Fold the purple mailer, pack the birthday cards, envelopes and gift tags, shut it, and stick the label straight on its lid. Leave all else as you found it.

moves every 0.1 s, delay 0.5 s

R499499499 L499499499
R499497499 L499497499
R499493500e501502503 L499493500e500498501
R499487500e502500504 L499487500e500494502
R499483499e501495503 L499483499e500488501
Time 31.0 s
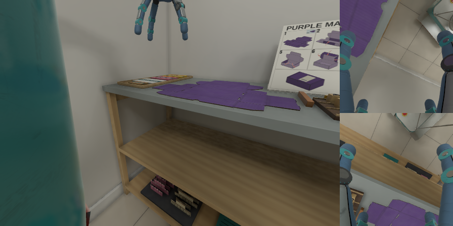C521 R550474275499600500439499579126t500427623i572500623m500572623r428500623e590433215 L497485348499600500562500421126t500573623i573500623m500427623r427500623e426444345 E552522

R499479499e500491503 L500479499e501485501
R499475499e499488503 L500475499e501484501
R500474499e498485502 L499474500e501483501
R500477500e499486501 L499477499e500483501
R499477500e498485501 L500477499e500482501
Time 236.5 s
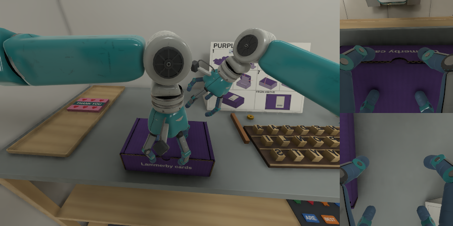C535 R528559348459584534574510566094t500446623i554500623m500553623r446500623e583525269 L499567304500600501423501436077t500545623i545500623m500455623r452500623e428509290 E503535

R521489483 L487484508502478499500r505500500
R512493491500500501500 L485488512500470498500i497500500m500503500r503500500
L485489514499468498500t500493499i489500499m500511499r510500499
R500499499500500500500 L485490514499468498500t500499500i499500500m500501500r502500500
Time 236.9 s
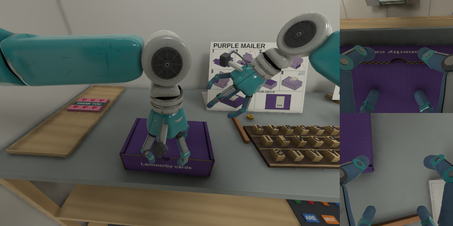C535 R542552338456583534573512567094t500446623i554500623m500553623r446500623e596529260 L498565303500600503423502436077t500545623i545500623m500455623r453500623e428509290 E503535

L485490513499468499500t500501500i502500500m500498500
L484489513499467499500
L485489513499467498500
L485490513500468498500
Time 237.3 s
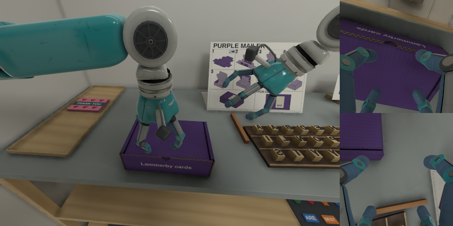C535 R550548332453582534573514567094t500446623i554500623m500553623r446500623e604530254 L493559307500600507449506414069t500541623i541500623m500459623r458500623e423508290 E503535

L485490514500468499500e493499499
L485489514499468498500e490491503
L486489513499468498500e489489504
L487491511500473499500
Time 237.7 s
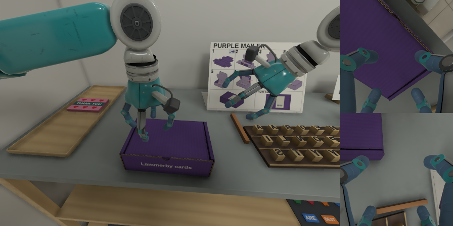C535 R549548332454582534573514567094t500446623i554500623m500553623r446500623e604530254 L487554313500600505495505400068t500541623i540500623m500460623r460500623e419509289 E503535

L491493508500480499500
L494495504500488499500
L497497501500495500500
hold
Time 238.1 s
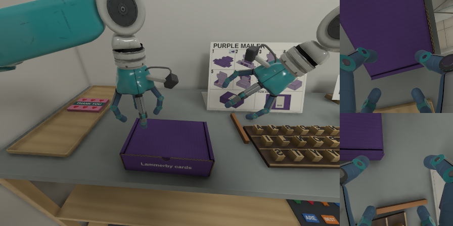C535 R549548332454582534573514567094t500446623i554500623m500553623r446500623e604530254 L480551319500600504542503409068t500541623i541500623m500459623r460500623e415508289 E503535

hold
L501499499
B499500496
B496500488
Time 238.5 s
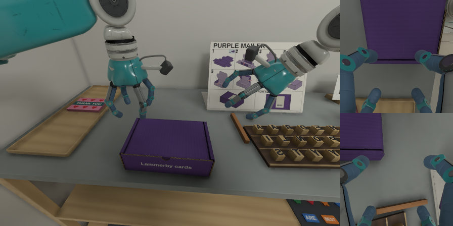C535 R549548332454582534573514567094t500446623i554500623m500553623r446500623e604530254 L477548323500600503564502423068t500541623i541500623m500459623r460500623e413507289 E503535

B492500476
R501498497 B488500465
B485499455
R501498499 L501499499 B482498445
L501499500 B479497434
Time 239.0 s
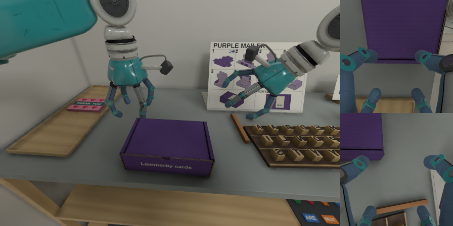C535 R549548332454582534573514567094t500446623i554500623m500553623r446500623e604530254 L477548323500600503564503423068t500541623i541500623m500459623r460500623e413507289 E503535

R501499499 L501499500 B476496423
B475495412
B474494401
R501499500 L501499500 B473492395
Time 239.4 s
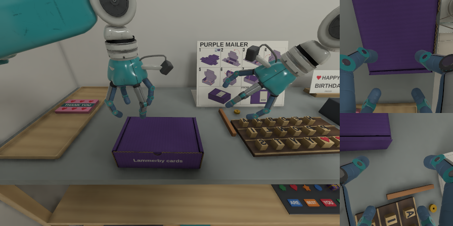C535 R550548332454582534573514567094t500446623i554500623m500553623r446500623e604530254 L477548323500600504564503423068t500541623i541500623m500459623r460500623e413507289 E503535

B473491392
B474489394
R500499500 L500499500 B476486397
B478485400
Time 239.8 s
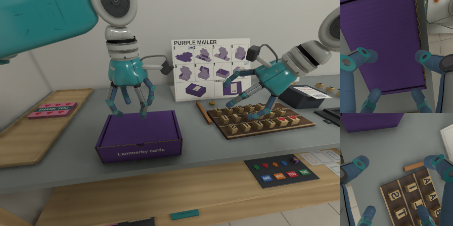C535 R550548332454582534573514567094t500446623i554500623m500553623r446500623e604530254 L477548323500600504564503423068t500541623i541500623m500459623r460500623e414507290 E503535

B481483406
B483481413
B486480423
R499499501 B489478432
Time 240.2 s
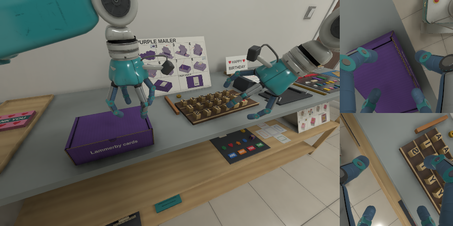C535 R550548332454582534573514567094t500446623i554500623m500553623r446500623e604530254 L477548323500600504564503423068t500541623i541500623m500459623r460500623e414507290 E503535

B492477443
L499499500 B496475458
B500474473
R499500501 B506473483
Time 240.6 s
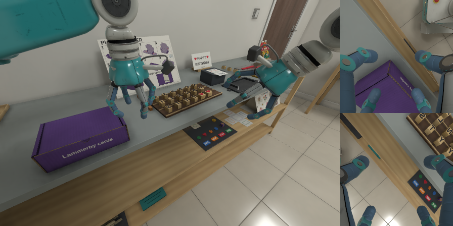C535 R550548332454582534573514567094t500446623i554500623m500553623r446500623e605530254 L477548323500600504564503423068t500541623i541500623m500459623r460500623e414507290 E503535

B514472487
B524471487
B532471480
B539471468
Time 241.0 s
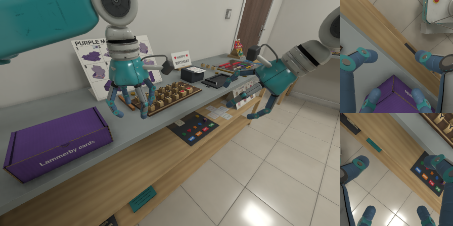C535 R550548332454582534573514567094t500446623i554500623m500553623r446500623e604530254 L477548323500600504564503423068t500541623i541500623m500459623r460500623e414507290 E503535

R501499500 B545470459
B551468452
B555467447
R501500501 B558466442
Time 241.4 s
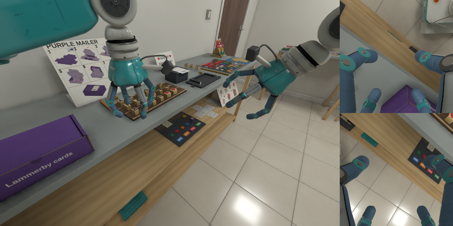C535 R550548332454582534573514567094t500446623i554500623m500553623r446500623e604530254 L477548323500600504564503423068t500541623i541500623m500459623r460500623e414507290 E503535

L501499501 B558464441
B558462445
L501499500 B555461449
B551459453
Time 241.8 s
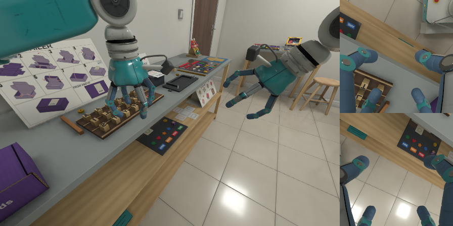C535 R550548332454582534573513567094t500446623i554500623m500553623r446500623e604530254 L477548323500600504564503423068t500541623i541500623m500459623r460500623e414507290 E503535

B546458461
B540456470
B532455479
L499498498 B524453489
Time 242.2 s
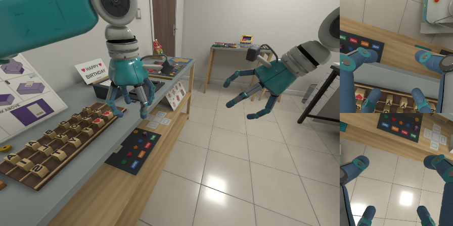C535 R550548332454582534573514567094t500446623i554500623m500553623r446500623e604530254 L477548323500600504564503423068t500541623i541500623m500459623r460500623e414507289 E503535

B515452502
R499497497 B505451514
hold
L498498497
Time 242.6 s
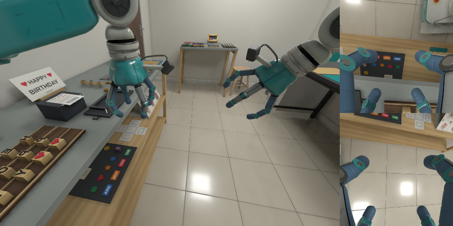C535 R550548332454582534573514567094t500446623i554500623m500553623r446500623e604530253 L477548323500600503564503423068t500541623i541500623m500459623r460500623e414507289 E503535

hold
hold
hold
hold
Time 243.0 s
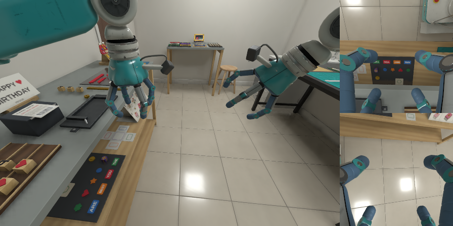C535 R550548331454582533573514567094t500446623i554500623m500553623r446500623e604530253 L477548322500600503564503423068t500541623i541500623m500459623r460500623e414507288 E503535

hold
hold
hold
L481497502508492503500t500497500i497500500m500503500r503500500e482491500 B500500499
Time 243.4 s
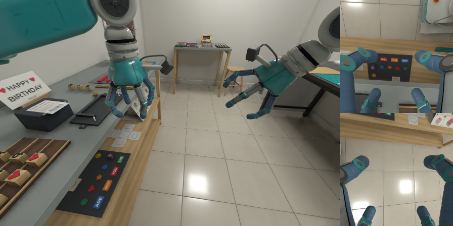C535 R550548332454582534573514567094t500446623i554500623m500553623r446500623e604530253 L477548322500600504564503423068t500541623i541500623m500459623r460500623e413507289 E503535

L463496505517484506500t500488500i488500500m500512500r512500500e468488496
R501498500 L456498509520481508500t500493500i494500500m500506500r506500500
R504499497500501500500 L459499509520480508500t500495499i492500499m500509499r508500499
R504498496 L459498507520480508500t500497500i497500500m500503500r503500500
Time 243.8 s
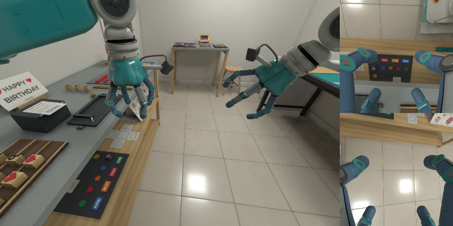C535 R550548332454582534573514567094t500446623i554500623m500553623r446500623e604530253 L477548323500600504564503423068t500541623i541500623m500459623r460500623e413507289 E503535

R499498499500500500500 L456500508520480508500t500496499i495500499m500505499r505500499
R496499502500499500500 L454502510520480508500t500490497i486500496m500513496r514500496
L455504509520480508500t500499500i498500500m500502500r502500500e482502489
R499499499 L456505509520480508500t500494499i491500498m500509498r509500498e486505489
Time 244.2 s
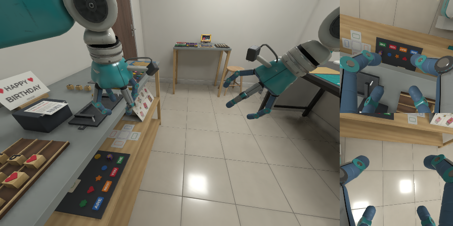C535 R550548332454582533573514567094t500446623i554500623m500553623r446500623e605530253 L465548325490597522576521439053t500533623i534500623m500466623r467500623e404504287 E503535

L457506510520480508500t500503502i505500502m500495502r495500502e491511487
L458510511520480508500r495500502e495513488
R500499500 L460513512520480508500e499512491
L462516514520480508500e505519490
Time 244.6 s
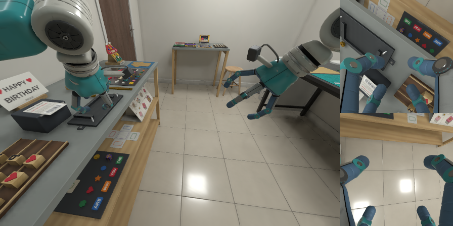C535 R550548332454582534573514567094t500446623i554500623m500553623r446500623e605530253 L445548330469585543585544473041t500527622i527500622m500473622r473500622e394505282 E503535

L464519514519481508500t500501500e512528487
L472518511516485506500e515528487
L482514507511489505500e514522490
L492507503506494503500e510512495
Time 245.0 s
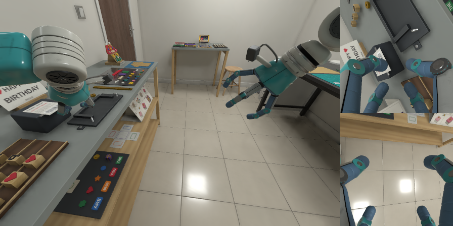C535 R550548332454582534573514567094t500446623i554500623m500553623r446500623e604530254 L426551335446565553581556514039t500527623i526500622m500474622r474500622e390509277 E503535

L498502501
hold
L500499499
L499500500t500496500i497500500m500504500r504500500
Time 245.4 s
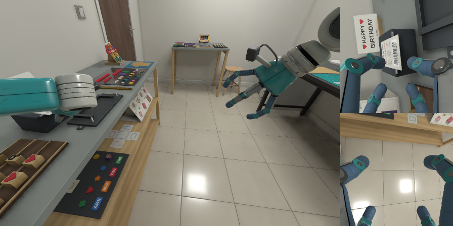C535 R550548332454582534573514567094t500446623i554500623m500553623r446500623e604530254 L411559341426544550566556550044t500528623i528500623m500471623r472500623e394519272 E503535

L493505506501500503500t500495500i496500500r505500500e504505498
L487511512501500506500t500495500i496500500m500504500r505500500e510510497
L485514514501500508500t500499500i499500500m500501500r502500500e514511498
L484513513502499508500t500493498i490500497m500511497r511500496e515510499
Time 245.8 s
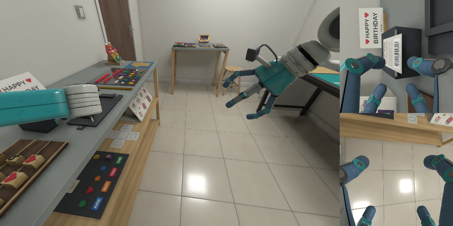C535 R550548332454582534573514567094t500446623i554500623m500553623r446500623e604530254 L408561342422539548562555556044t500529623i528500623m500471623r472500623e396522271 E503535

L484510511502500508500t500499500i498500500m500502500r501500500e513509498
L484506509501500507500t500495498i493500497m500507497r508500497e509507498
L490502505t500502501i502500501m500497501r496500501e505504499
L497499502r496500501
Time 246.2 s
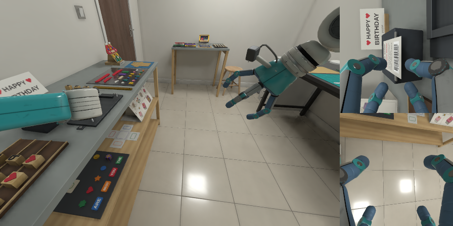C535 R550548332454582534573514567094t500446623i554500623m500553623r446500623e604530254 L405563345420535549560557557036t500524623i525500623m500475623r476500623e398524271 E503535

hold
L500498499t500497500i499500501m500502501r502500501
Lt500495500i497500501
Li496500500m500504500r504500500
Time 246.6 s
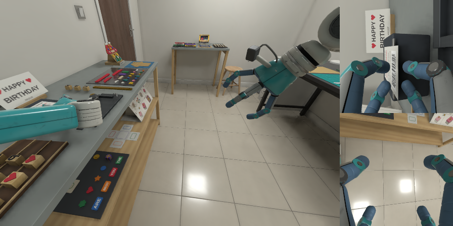C535 R550548332454582534573514567094t500446623i554500623m500553623r446500623e604530254 L398568350416525548552562558027t500520622i520500622m500480622r481500622e404527270 E503535

Lt500496500i495500500m500505500r505500500
Lt500496500i495500500m500505500r505500500
Lt500496500i495500500m500505500r505500500
Lt500496500i495500500m500505500r505500500
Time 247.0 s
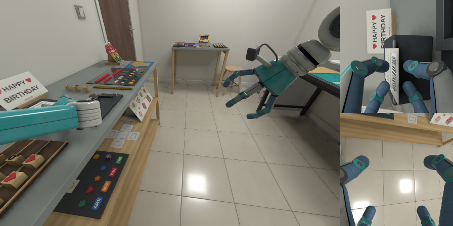C535 R550548332454582534573514567094t500446623i554500623m500553623r446500623e604530254 L397568351416524549552563558030t500521623i522500623m500478623r478500623e404527270 E503535

Lt500496500i495500500m500505500r505500500
Lt500496500i495500500m500505500r505500500
Lt500496500i495500500m500505500r505500500
Lt500495500i494500500m500505500r506500500
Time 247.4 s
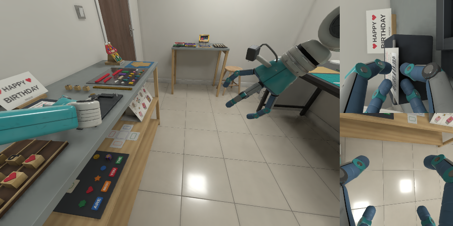C535 R550548332454582534573514567094t500446623i554500623m500553623r446500623e604530254 L397568350416524549552563558019t500515623i517500623m500483623r484500623e404527270 E503535

Lt500495500i494500500m500501500r506500500
Lt500494499i499500499r506500499
Lt500493496i489500494m500512494r510500494
Lt500482487i474500481m500528481r526500480
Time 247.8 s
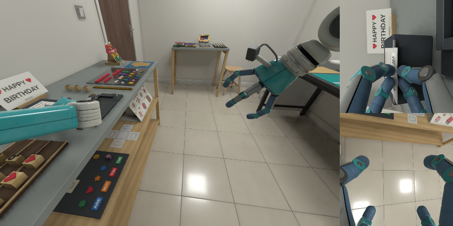C535 R550548332454582534573514567094t500446623i554500623m500553623r446500623e604530254 L397568350416524549552563558008t500510623i511500623m500489623r489500623e404527270 E503535

Lt500473477i463500465m500537466r536500464
Lt500471475i462500461m500539461r538500460
Lm500538462
Lt500473477i463500462m500537463r537500462
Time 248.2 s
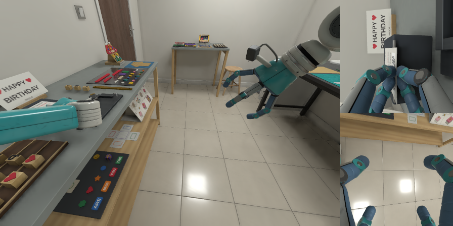C535 R550548332454582534573514567094t500446623i554500623m500553623r446500623e604530254 L398568350416524549552562558006t500509625i508500625m500490624r492500625e404528270 E503535

Lr536500463
hold
L501501499
L504495498499501498500e500503496
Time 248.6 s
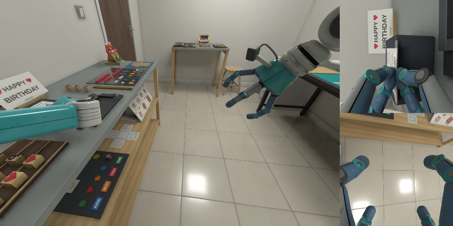C535 R550548332454582534573514567094t500446623i554500623m500553623r446500623e604530254 L397567351416523549551562559000t500506623i506500623m500493623r495500623e404527270 E503535

L509486497499501497500e499505494
L519473495499501496500i464500463m500536465e502508493
L523461495499500496500t500476481i466500468m500533469r534500467e505508494
L517455496499500495500t500481486i472500477m500527478r528500476e503503497
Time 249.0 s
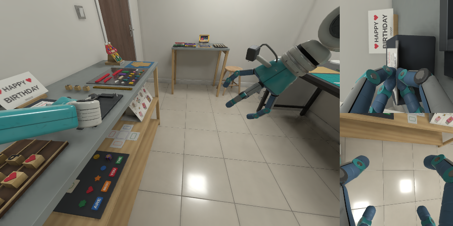C535 R550548332454582534573514567094t500446623i554500623m500553623r446500623e604530254 L397567351416523549551563559000t500506622i506500623m500493623r495500623e404527270 E503535

L508456498499500496500
L503471499500500498500
L501489499r529500476
hold
